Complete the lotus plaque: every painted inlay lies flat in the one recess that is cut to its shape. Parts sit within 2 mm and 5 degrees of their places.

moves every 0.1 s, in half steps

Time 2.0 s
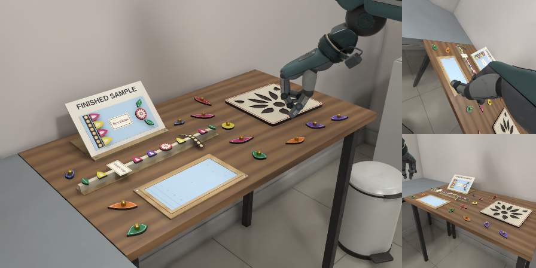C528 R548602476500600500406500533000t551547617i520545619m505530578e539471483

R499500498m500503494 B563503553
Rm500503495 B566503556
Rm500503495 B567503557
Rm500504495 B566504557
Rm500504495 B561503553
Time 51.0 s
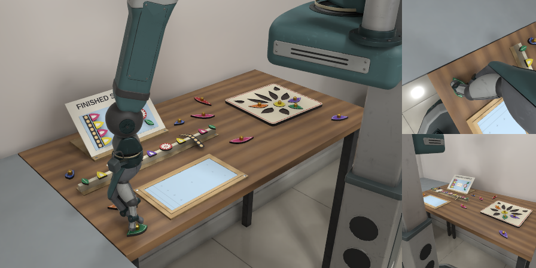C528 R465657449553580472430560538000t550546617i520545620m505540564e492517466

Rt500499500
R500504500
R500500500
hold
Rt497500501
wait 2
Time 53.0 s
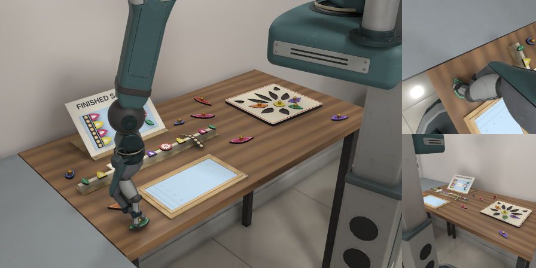C528 R467655452554580473428560535000t545546619i521545620m505540564e492515467

R551464566500474500500
R570476592500466500500
R581490608500462500500
R587498619501460497500
R588500620501462497500
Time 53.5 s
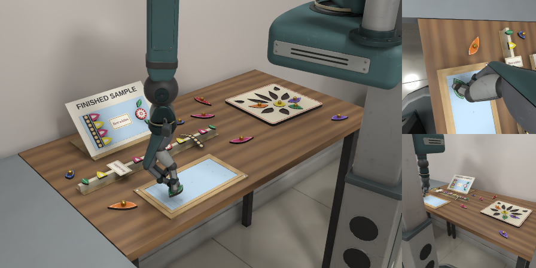C528 R487651478560580491421560512000t545546619i521545620m505540564e491504482

R588502620500464500500
R585500620500468500500
R584500618500472500500
R584500618499476498500
R583500619499478498500
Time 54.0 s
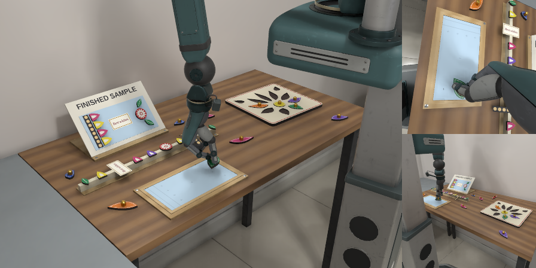C528 R509651510560580507421560491000t545546619i521545620m505540564e493503511

R583500619500480500500
R582500617500484500500
R582500617500486500500
R582500617500486500500
R582500617500484500500
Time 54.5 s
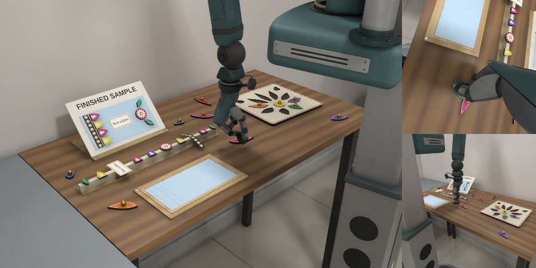C528 R530651540558580515423560480000t545546619i521545620m505540564e511504546

R583500619500482500500
R583500619500482500500
R583500619500478500500
R582500622500474500500
R580500623500472500500
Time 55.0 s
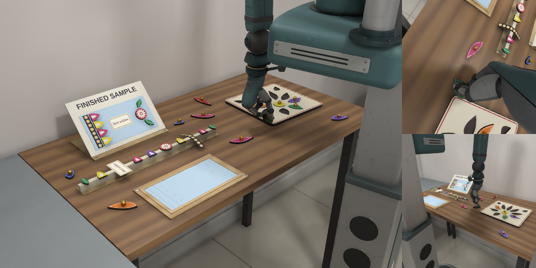C528 R552651571554580526428560466000t545546619i521545620m505540564e541503567

R576500620500470500500
R567504607500470500500
R556506588500474500500
R534508557502482499500
R515506531
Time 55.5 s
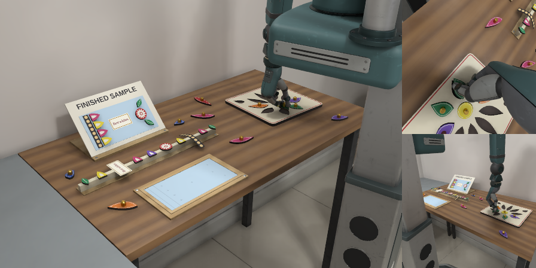C528 R566652593548580536437560451000t545546619i521545620m505540564e559506573

R504504511500496500500
hold
R500502500502500499500
hold
hold
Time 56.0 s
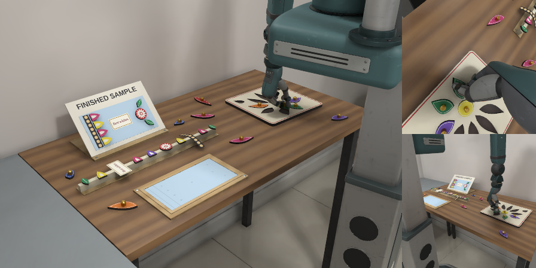C528 R566653594547580537437560451000t545546619i521545620m505540564e560507573

R500510500500500500500
R501518502
R501520502
R498516501
R497512499
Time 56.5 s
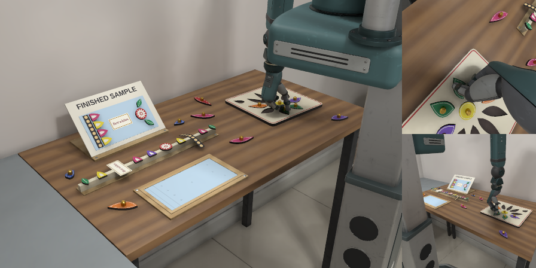C528 R566657594547580537437560451000t545546619i521545620m505540564e560511574

R498506501
hold
hold
hold
Rt501501500
hold
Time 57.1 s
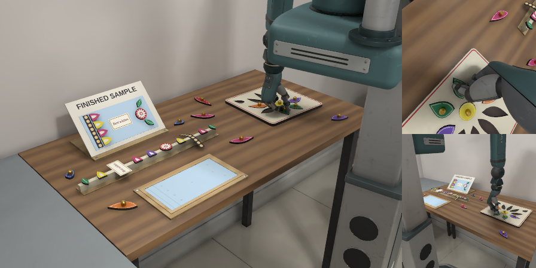C528 R566657594547580537437560451000t545546619i521545620m505540564e560511574

hold
Rt501501499
Rt501500499
hold
Rt501500500
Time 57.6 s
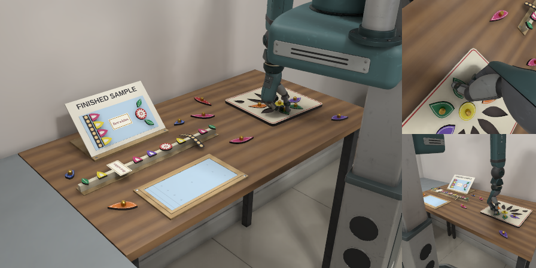C528 R566657594547580537437560451000t547546618i521545620m505540564e560511574

Rt501501500
hold
Rt501501499
Rt501500499
hold
Rt507500498
R498494501t507500498
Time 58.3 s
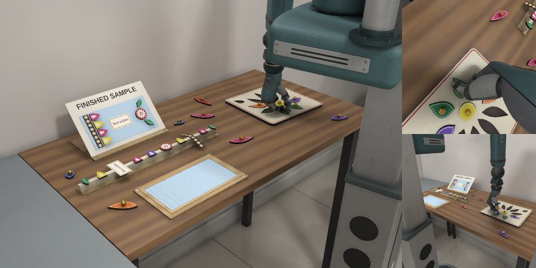C528 R566657594547580537437560451000t551547617i521545620m505540564e560511574

R498488501
R494484494500504500500
R487484484500510500500
R469486460500524500500
R448488435500540500500
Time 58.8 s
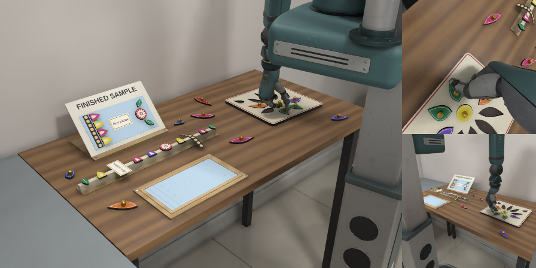C528 R563654590550580533433560456000t556547615i521545620m505540564e557508573

R426492409500556500500
R412496391500566500500
R403500385500568500500
R403502387500564500500
R412504400500554500500
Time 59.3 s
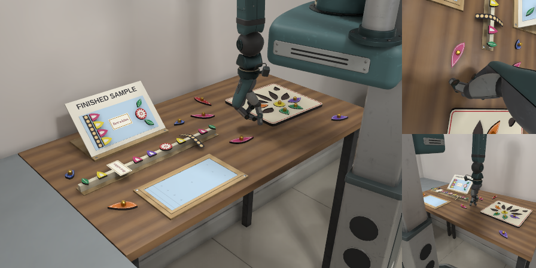C528 R541653562560580502420560498000t556547615i521545620m505540564e533505564

R429504418500544500500
R455506447500528500500
R476506474500516500500
hold
R499502498
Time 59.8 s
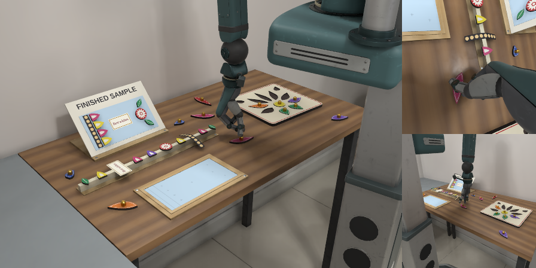C528 R530654549559580488422560516000t556547615i521545620m505540564e521506556

hold
hold
Rt494500502
hold
hold
hold
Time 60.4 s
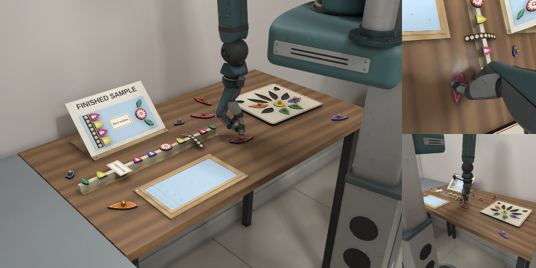C528 R530654549559580488422560516000t550547617i521545620m505540564e521507556

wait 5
R500510500t500499500
R500522500
R500526500t500499500
R500520500t500499500
R500512500t500499500
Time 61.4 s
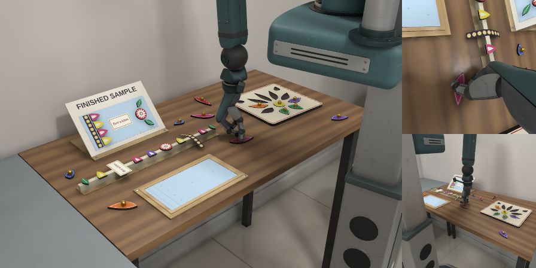C528 R530659549559580488422560516000t550546617i521545620m505540564e521511557

hold
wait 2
Rt497500501
hold
hold
Rt497500501
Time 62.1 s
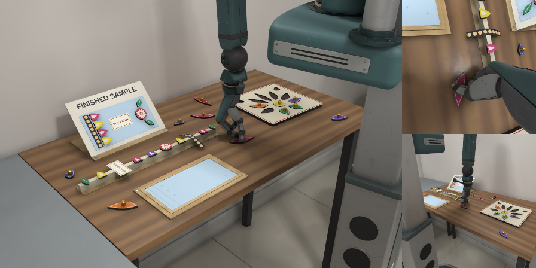C528 R530659549559580488422560516000t547545618i521545620m505540564e521512557

hold
hold
Rt497502500
Rt497503500
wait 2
Rt498501500
hold
R500498500
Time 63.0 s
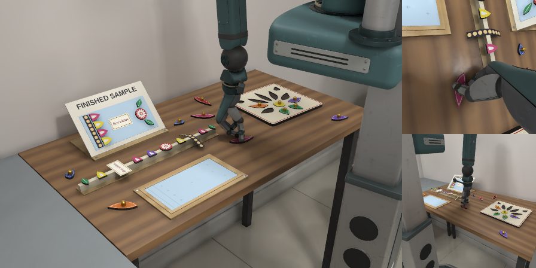C528 R530659549559580488422560516000t545546619i521545620m505540564e521512557

R503484505500498500500
R509470516500492500500
R521462541500480500500
R535464567500468500500
R548476594500454500500
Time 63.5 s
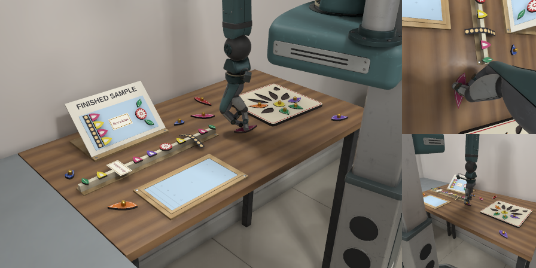C528 R534652557560580496420560506000t545546619i521545620m505540564e527505560

R556490613500444500500
R558498624500436500500
R558500628500432500500
R558500628500430500500
R555500627500428500500
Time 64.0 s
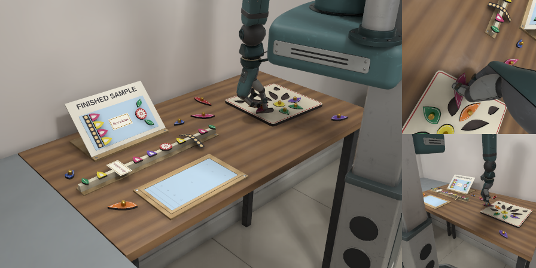C528 R549651590553580528430560462000t545546619i521545620m505540564e546506570

R551500627500424500500
R547500625500426500500
R541502610500434500500
R531506588500444500500
R520510555503464501500
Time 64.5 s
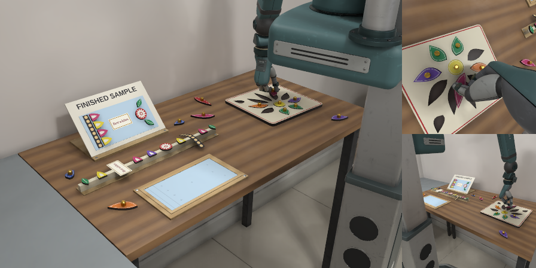C528 R559651620528580553464560428000t545546619i521545620m505540564e559514575

R509508529503482501500
R502506508500492500500
hold
R500500500502500499500
hold
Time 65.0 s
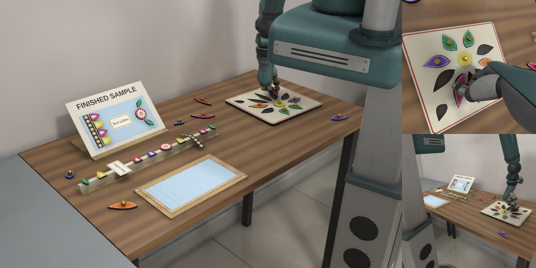C528 R561653624523580556470560426000t545546619i521545620m505540564e560516575

hold
R498510501500498500500
R498520501500496500500
R500524500
R500518500
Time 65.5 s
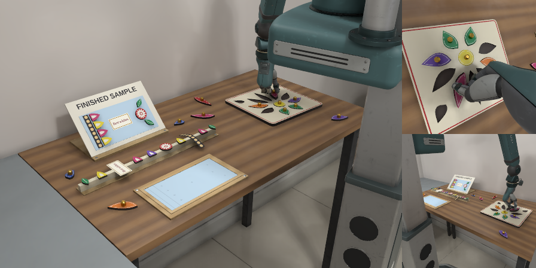C528 R560656624522580556471560426000t545546619i521545620m505540564e560519575

R500510500
R498506501
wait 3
Rt501501500
hold
hold
